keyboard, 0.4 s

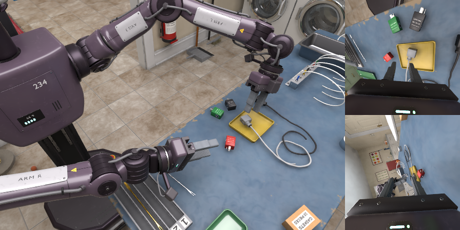R 91 523 343, 91 21 36, -26 96 9, 48. L 257 554 519, -26 90 -35, 83 39 39, 35. Camera 642, -1 75 67, 100 2 0

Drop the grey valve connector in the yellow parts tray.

L> a18 r35 w4
